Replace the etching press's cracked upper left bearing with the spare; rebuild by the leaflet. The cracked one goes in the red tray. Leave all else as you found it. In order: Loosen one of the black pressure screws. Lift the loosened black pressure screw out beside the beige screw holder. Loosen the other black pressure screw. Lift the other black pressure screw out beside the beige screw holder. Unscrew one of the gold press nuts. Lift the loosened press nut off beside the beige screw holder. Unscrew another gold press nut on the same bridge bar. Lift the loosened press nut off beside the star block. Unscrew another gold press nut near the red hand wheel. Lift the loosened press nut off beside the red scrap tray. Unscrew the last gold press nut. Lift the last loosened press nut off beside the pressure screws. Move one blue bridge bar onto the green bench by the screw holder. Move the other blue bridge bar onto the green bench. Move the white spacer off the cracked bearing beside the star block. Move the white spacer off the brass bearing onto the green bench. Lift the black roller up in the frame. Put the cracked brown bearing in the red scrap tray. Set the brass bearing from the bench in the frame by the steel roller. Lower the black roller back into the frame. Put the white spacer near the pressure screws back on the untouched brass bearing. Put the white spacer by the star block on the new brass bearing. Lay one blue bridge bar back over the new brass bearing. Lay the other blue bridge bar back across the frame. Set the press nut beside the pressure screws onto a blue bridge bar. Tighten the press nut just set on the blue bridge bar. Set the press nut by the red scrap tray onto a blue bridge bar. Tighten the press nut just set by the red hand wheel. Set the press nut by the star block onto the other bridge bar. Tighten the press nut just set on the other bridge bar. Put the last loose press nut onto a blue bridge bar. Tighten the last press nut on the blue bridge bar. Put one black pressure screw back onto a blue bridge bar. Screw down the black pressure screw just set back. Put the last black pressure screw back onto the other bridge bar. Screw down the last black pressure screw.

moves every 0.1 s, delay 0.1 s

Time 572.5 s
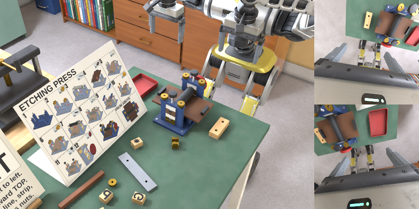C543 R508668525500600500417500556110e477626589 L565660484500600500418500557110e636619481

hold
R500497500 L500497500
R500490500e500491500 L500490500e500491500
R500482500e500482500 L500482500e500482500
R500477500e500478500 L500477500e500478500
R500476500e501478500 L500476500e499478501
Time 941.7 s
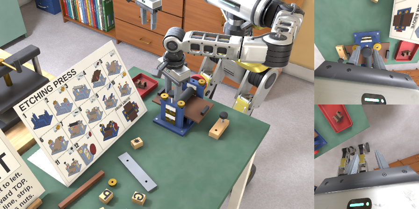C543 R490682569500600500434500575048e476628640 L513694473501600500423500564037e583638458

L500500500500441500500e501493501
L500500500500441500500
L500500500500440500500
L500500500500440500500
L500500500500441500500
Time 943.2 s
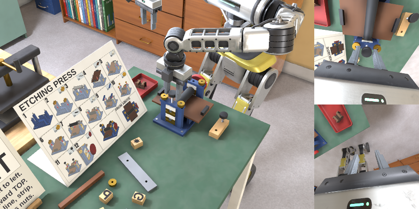C543 R490682569500600500434500575048e476628640 L513694473499600500593501464037e584628461

L500500500500440500500
L500500500500441499500e498489505
L500500500500441500500
L500500500500448500463
L500500500500490500500
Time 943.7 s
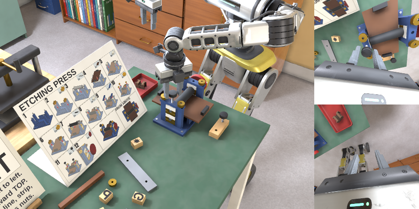C543 R490682569500600500434500575048e476628640 L513694473500600500582500558028e583623463

L500500500500535500500
L500500500500556500500
L500500500500559500500
L500500500500559500500
L500500500500560500500e500505498
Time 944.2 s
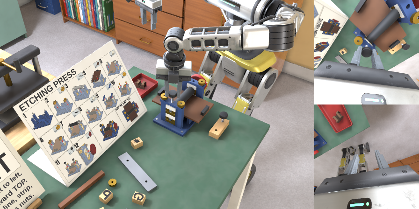C543 R490682569500600500434500575048e476628640 L513694473500600500596500471028e583628461

L500500500500560500500
L500500500500560500500
L500500500500560500500
L500500500500559500500
L500500500500559500500
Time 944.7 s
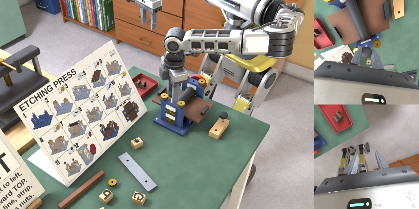C543 R490682569500600500434500575048e476628640 L513694473500600500515500401028e584632459

L499500500500560500500e500504499
L499500500500560500500
L500500500500560500500
L500500501500560500500
L500500501500559500500
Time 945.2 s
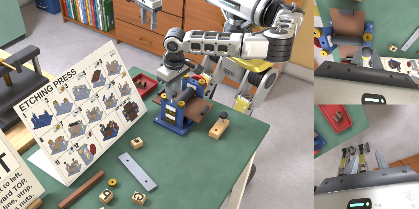C543 R490682569500600500434500575048e476628640 L513694473500600500417500444028e584635459

L500500501500559500500
L500500501500560500500e500502500
L500500501500560500500
L500500501500560500500
L500500501500560500500
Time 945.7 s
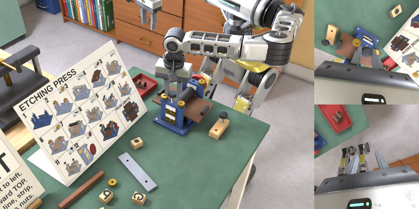C543 R490682569500600500434500575048e476628640 L513694473500600500419500558028e584637458

L500500501500560500500
L500500500500562500500e501503499
L500500500501559500500
L500500500500537500500
L500500500500515500500
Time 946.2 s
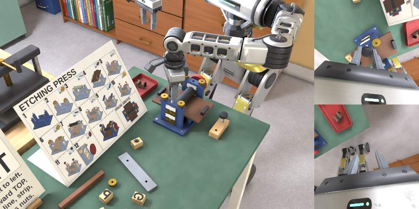C543 R490682569500600500434500575048e476628640 L513694473500600500489500599028e584639458

hold
hold
L500500500500501500514
hold
hold
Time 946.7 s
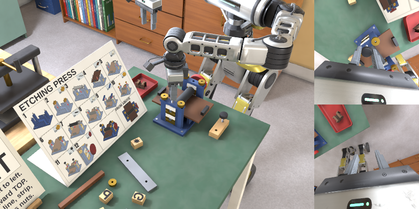C543 R490682569500600500434500575048e476628640 L513694473500600500492500600042e584639458

hold
hold
L500495500
L500490500
L500485500
L502483500500498500500
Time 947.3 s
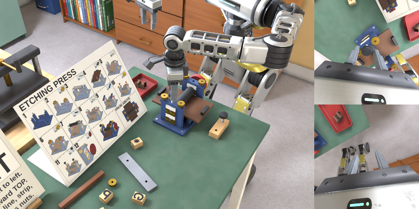C543 R490682569500600500434500575048e476628640 L513691473500600500493500600042e584638458

L512488500500488500500
L526496500500478500500
L540508500500475500500e537499488
L549519500500476500500e546504487
L552525500501478500500e548510489
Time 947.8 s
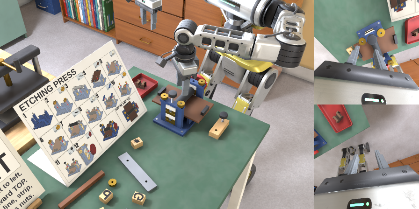C543 R490683569500600500434500575048e476628640 L526690473500600499463500593042e599637453

L551527500501480500500
L548528500500481499500
L543528500500482499500
L536526501500483499500
L528522500500484500500
